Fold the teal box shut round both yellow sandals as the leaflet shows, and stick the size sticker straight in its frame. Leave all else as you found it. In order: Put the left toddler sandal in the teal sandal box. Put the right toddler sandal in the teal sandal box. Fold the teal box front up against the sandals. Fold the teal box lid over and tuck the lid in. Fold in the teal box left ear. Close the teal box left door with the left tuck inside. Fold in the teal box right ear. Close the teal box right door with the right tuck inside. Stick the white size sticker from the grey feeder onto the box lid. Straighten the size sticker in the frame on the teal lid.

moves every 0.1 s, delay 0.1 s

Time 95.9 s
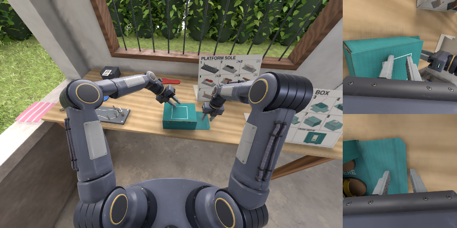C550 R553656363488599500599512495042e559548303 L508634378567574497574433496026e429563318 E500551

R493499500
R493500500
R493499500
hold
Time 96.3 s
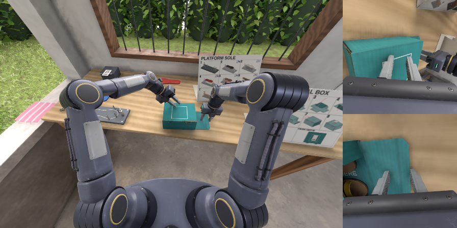C550 R551656364489599500599511494043e558548303 L508634378567574497574433496026e429563318 E500551

R493496499
R493492500
R493490500
R492489500
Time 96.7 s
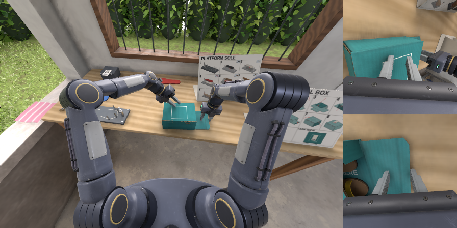C550 R551654363489599500599511494043e558547302 L507634378567574497574433496026e429562318 E500551

R491487500
R490485500
R488483501
R486482501
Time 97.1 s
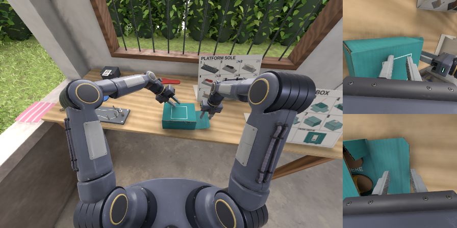C550 R550649363490599500599510494043e557545299 L507634378567574497574433496027e429562318 E500551

R484482501
R486484501
R497492500
R510501499501500503500
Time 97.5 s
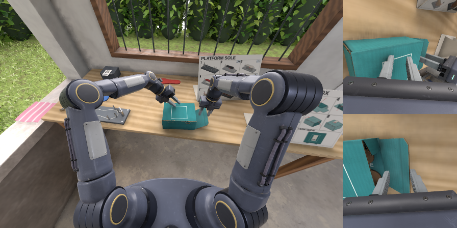C550 R546642364489599500599511495042e557543297 L508634378567574497574433496026e429563318 E500551

R515509499501500505500
R513515498501500507500
R511518498500500508500
R509516499500500507500
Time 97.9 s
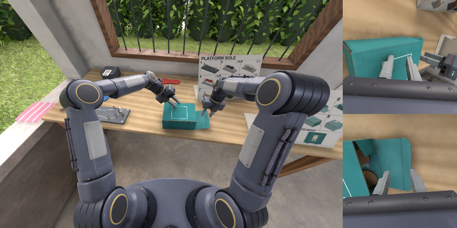C550 R551647363481598501598519495042e563545298 L508634378567574497574433496026e429562318 E500551

R506510500500500504500
hold
hold
hold
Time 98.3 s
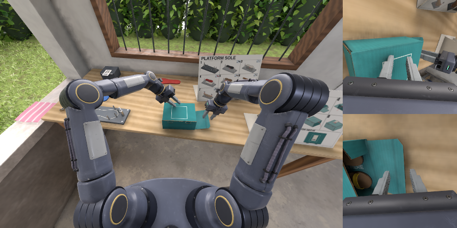C550 R553650363476597501597524495042e565547300 L508634378567574497574433496026e429562318 E500551

R495505499501501506500
R490510499501501511500
R489507499e503505505
R489499499e493500502
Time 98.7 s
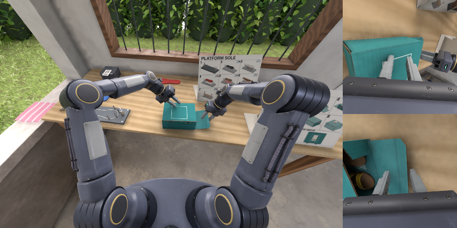C550 R550653363467594502594533494042e567548301 L507634378567574497574433496026e429562317 E500551

R488491499500500496500e487494497
R487485500500500492500
R486481500499500490500
R487481500499500490500
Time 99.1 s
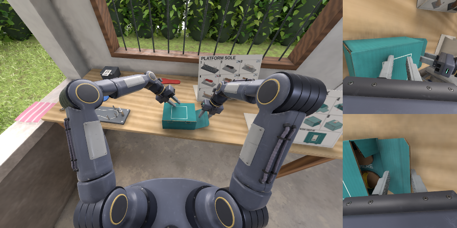C550 R546647364477597501597523494042e560545299 L507634378567574497574433496026e429562318 E500551

R490479500500500490500
R494478500500500491500
R498486500500500494500
R500495499
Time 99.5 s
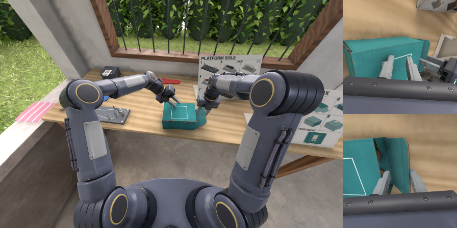C550 R543640364489599501599511494042e554542296 L508634378567574497574433496026e429562318 E500551

hold
R500499499500500500460
R499499499500500500460
R499500499500500500460
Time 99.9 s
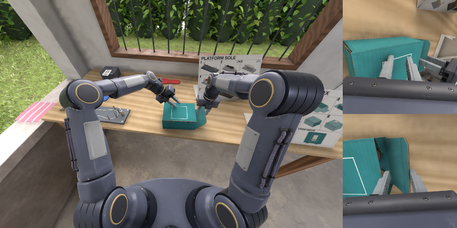C550 R543639364490599501599510494042e554542296 L508634378567574497574433496026e429562318 E500551

R500500499
R499500500500500500465
hold
hold
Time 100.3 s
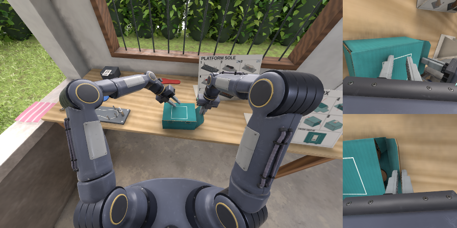C550 R543639364490599501599510494002e554542296 L508634378567574497574433496026e429562318 E500551

hold
hold
hold
R506505499500500495500
R511510499499500489500
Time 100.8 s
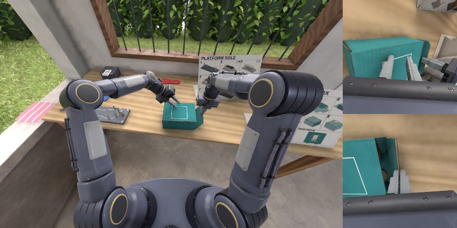C550 R544640364492600501600508494002e553542296 L508634378567574497574433496026e429562318 E500551

R512513499499500487500
R510514499499500486500
R509515499499500486500
R508513499499500489510
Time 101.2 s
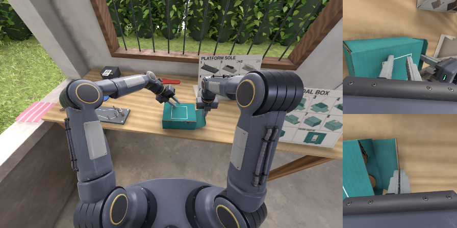C550 R548645364513599500599487494002e545544299 L508634378567574497574433496026e429563318 E500551

R505509499500500501509
R503504499500500512520
R501500499500500517500
R500499499500500518500
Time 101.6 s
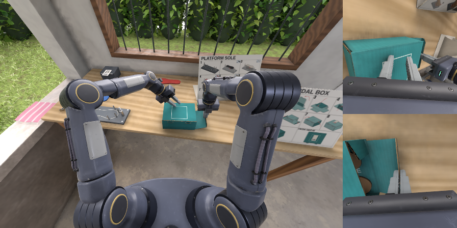C550 R550647363500600500600500494002e552544299 L508634378567574497574433496026e429562318 E500551

R501498499500500517500
R501498499500500517500
R502497499501501516500
R503496499501501516500
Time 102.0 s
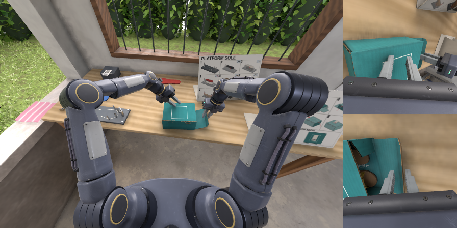C550 R550647363475597502597525494022e564545298 L508634378567574497574433496026e429562317 E500551

R504494499501500516500
R505492500501500516500
R506491499501500516500
R507492499500500516500
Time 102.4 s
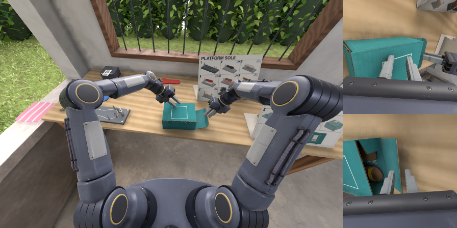C550 R552644363452588503588548495022e574548297 L508634378567574497574433496026e429562318 E500551

R508497499501500517500
R508503499501500517497
R509505499501500517500
R508506499501500515500
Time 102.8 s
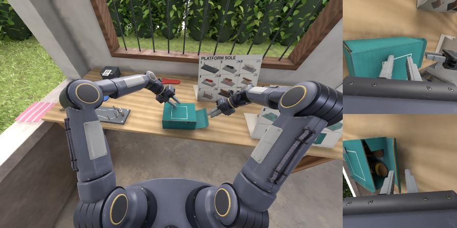C550 R556644363432573504573569496022e583554299 L508634378567574497574433496026e429562318 E500551

R505505499501500509500
hold
hold
R500499499500500500500
hold
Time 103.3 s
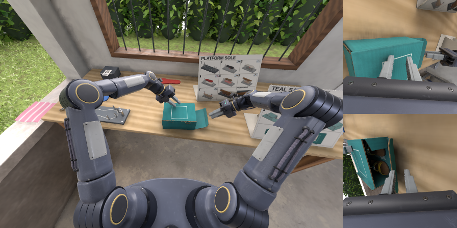C550 R557645363426567505567574496019e586557300 L508634378567574497574433496026e429562318 E500551

hold
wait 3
R499500500
R498500500
hold
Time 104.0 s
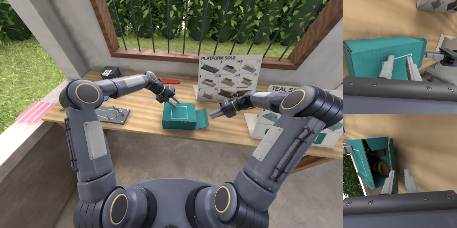C550 R557645363426567505567574496019e586558300 L508634378567574497574433496026e429562318 E500551

hold
R500500499
hold
R498501498
R496502498
R495504499
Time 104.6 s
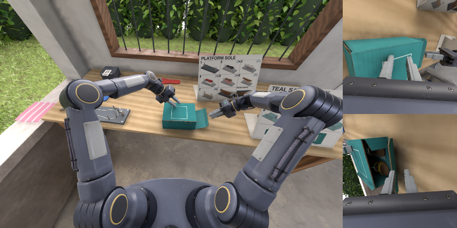C550 R556646363426567505567574496019e586557300 L508634378567574497574433496026e429562318 E500551

R494504499
R493501499
R492498500
R490497500499500500500
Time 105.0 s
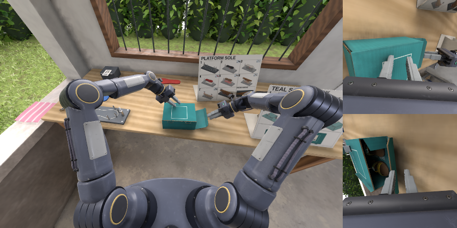C550 R554647363426567505567574496019e586557301 L507634378567574497574433496026e429562318 E500551

R489498500
R489499500
R488499500
R486498500500500501500
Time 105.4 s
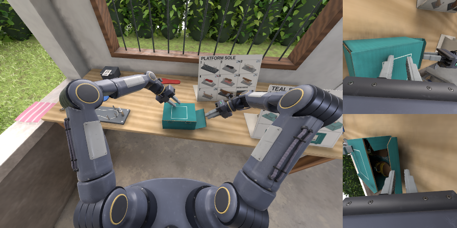C550 R551646363426567504567574496019e584557301 L507634378567574497574433496026e429562318 E500551

R485496500501500502500
R485494500501500505500
R484493500500500508500
R484495500500500509500
